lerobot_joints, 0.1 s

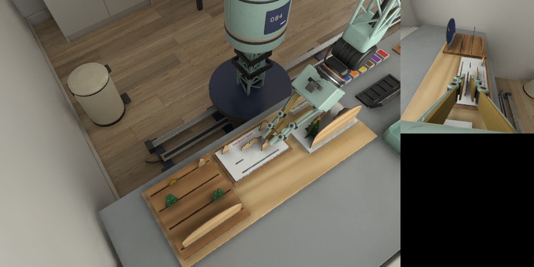R joints 14 53 132 73 -49 6, 566 -380 91, 0 -74 -67, -100 0 0, 16. Torso joints 149. Camera 895 -783 965, -47 21 -86, 54 84 -8
{"j1.pos": 13.6, "j2.pos": 53.0, "j3.pos": 131.7, "j4.pos": 72.5, "j5.pos": -48.8, "j6.pos": 5.9, "grip.pos": 9, "t1.pos": 148.5}

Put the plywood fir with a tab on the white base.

{"j1.pos": 13.6, "j2.pos": 53.0, "j3.pos": 131.7, "j4.pos": 72.5, "j5.pos": -48.8, "j6.pos": 5.9, "grip.pos": 9, "t1.pos": 148.5}
